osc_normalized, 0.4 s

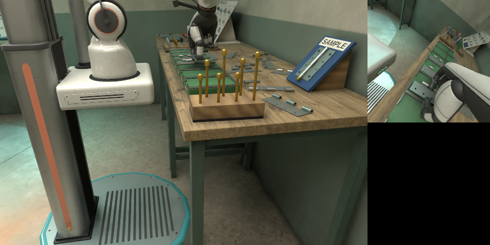R 373 109 884, -3 -15 -99, 1 99 -15, 15, tips 24 41 155, 25 90 156, 9 64 89, -14 60 80, -31 60 73. Base. Camera 165 -906 1118, 13 89 -43, 99 -16 -2

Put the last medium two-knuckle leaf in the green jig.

[-0.009, 0.000, -0.031, 0.000, 0.000, 0.000, 1.00, 0.000, 0.000, 0.000, 0.000, 0.000, 0.000, 0.000, 0.000, 0.000, 0.000, 0.000, 0.000, 0.000, 0.000, 0.000, 0.000, 0.000, 0.000]
